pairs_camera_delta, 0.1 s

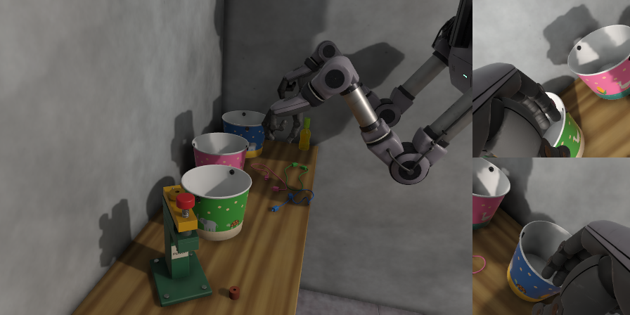R 210 -224 1471, -11 93 35, -99 -12 1, 29, tips 15 25 124, 22 69 126, 5 69 125, -11 40 66, -27 38 59. L 121 -57 1027, -12 88 46, 93 27 -27, 29, tips 15 -25 124, 22 -69 126, 5 -69 125, -11 -40 66, -27 -38 59. Base. Camera 627, 4 -91 -41

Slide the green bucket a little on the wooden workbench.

R: rotation rx=+0.1 ry=+0.0 rz=+0.0 grip=-5 thumb thumb_x=+0 thumb_y=+3 thumb_z=-1 index index_x=+0 index_y=-4 index_z=-1 middle middle_x=+0 middle_y=-3 middle_z=-1 ring ring_x=+0 ring_y=+0 ring_z=+0 little little_x=+0 little_y=+0 little_z=+0 | L: position x=+0 y=+0 z=+0 rotation rx=+0.1 ry=+0.0 rz=+0.0 grip=-5 thumb thumb_x=+0 thumb_y=-2 thumb_z=-1 index index_x=+0 index_y=+4 index_z=-1 middle middle_x=+0 middle_y=+3 middle_z=-1 ring ring_x=+0 ring_y=+0 ring_z=-1 little little_x=+0 little_y=+0 little_z=+0
